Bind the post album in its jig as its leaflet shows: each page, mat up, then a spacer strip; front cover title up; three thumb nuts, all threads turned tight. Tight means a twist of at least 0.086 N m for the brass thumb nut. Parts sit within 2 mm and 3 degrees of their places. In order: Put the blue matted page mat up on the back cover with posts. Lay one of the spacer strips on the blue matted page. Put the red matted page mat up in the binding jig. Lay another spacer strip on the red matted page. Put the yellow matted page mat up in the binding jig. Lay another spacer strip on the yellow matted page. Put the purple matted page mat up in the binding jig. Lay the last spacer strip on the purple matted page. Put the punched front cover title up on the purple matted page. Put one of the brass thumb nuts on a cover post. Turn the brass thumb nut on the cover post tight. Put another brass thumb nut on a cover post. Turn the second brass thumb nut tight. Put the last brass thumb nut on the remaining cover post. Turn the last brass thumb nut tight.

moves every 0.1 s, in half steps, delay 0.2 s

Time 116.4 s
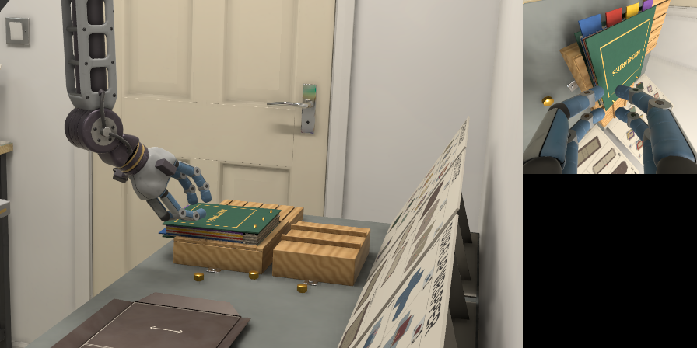C512 R473585604565563542523431569015t518485647i518515647m482515647r482485647e418454578

R513494445456520524500
R516502448469516534500
R521512453477514542500
R523524463483510551500
R517540477490508555500
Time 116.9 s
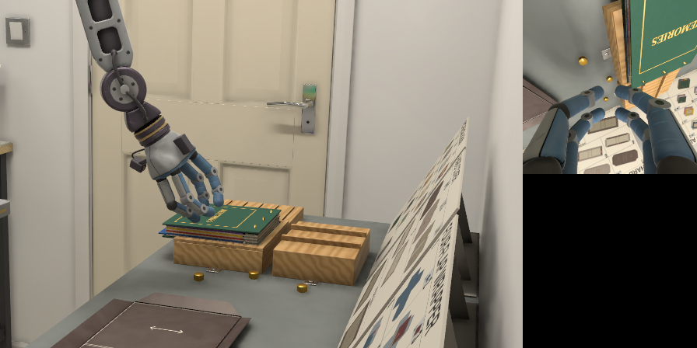C512 R478584590553584505543468585015t518485647i518515647m482515647r482485647e406445588

R511554483496506555500
R504562490499506552500
R500560500503506540500
R497552503506504525500
R497538500504502513500
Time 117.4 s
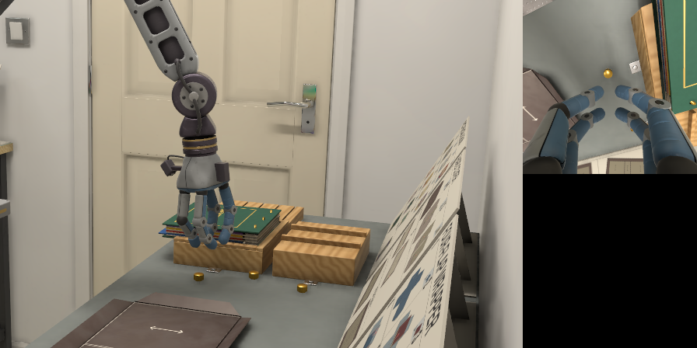C512 R480595585512599497555496583015t518485647i518515647m482515647r482485647e420455588

R500526500
hold
R500504500
hold
hold
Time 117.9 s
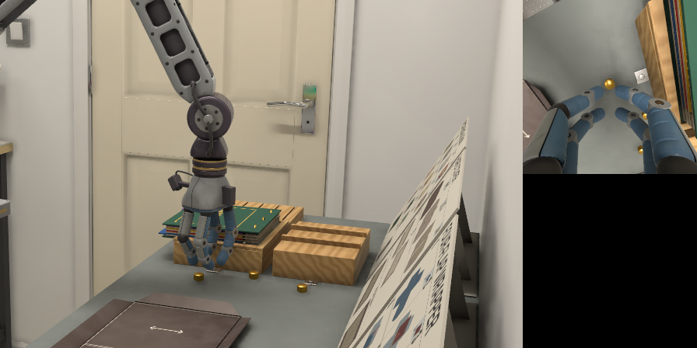C512 R479604585500600500557500582015t518485647i518515647m482515647r482485647e428463587

R500502500t500497500i500503500m500503500r500497500
R500506500t500493500i500507500m500507500r500493500
R500512500
R500514500
R500516500
R500518500
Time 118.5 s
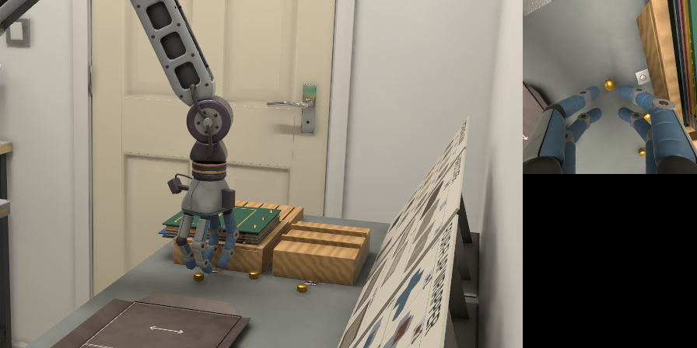C512 R479606585500600500557500582027t518478647i518521647m482521647r482479647e429464587

R500520500
R500520500
R500516500
R500512500
hold
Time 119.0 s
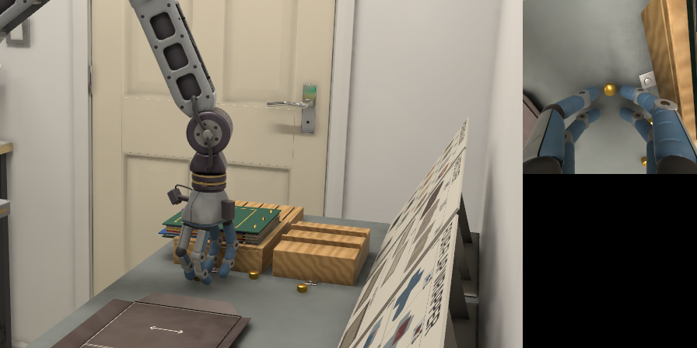C512 R479611585500600500557500582029t518478647i518522647m482522647r482478647e432467587

R500502500
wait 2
Rt500504500i500496500m500497500r500504500
Rt500506500i500493500m500493500r500507500
Rm500495500r500505500
Rt500506500i500495500m500495500r500505500
Rt500505500i500495500m500495500r500505500
